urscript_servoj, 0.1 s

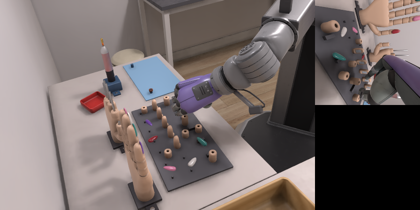R joints 8 79 105 -53 -66 31, 642 -237 855, -38 -52 -77, 81 -58 0, 10, tips 15 27 122, 15 68 123, 6 36 86, -9 32 78, -18 32 71. Torso joints 630. Base. Camera 1126 35 1312, -64 -47 -61, -52 85 -11
servoj([0.1355, 1.3805, 0.105, -0.9305, -1.1571, 0.5396])
rq_move(228)
set_thumb([0.015, 0.027, 0.122])
set_index([0.015, 0.068, 0.123])
set_middle([0.006, 0.036, 0.086])
set_ring([-0.009, 0.032, 0.078])
set_little([-0.018, 0.032, 0.071])
set_torso([0.630])
set_base([0.000, 0.000, 0.0000])

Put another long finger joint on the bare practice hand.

servoj([0.1343, 1.3611, 0.109, -0.9381, -1.1481, 0.5566])
rq_move(234)
set_thumb([0.015, 0.029, 0.122])
set_index([0.015, 0.065, 0.123])
set_middle([0.006, 0.037, 0.086])
set_little([-0.017, 0.033, 0.071])
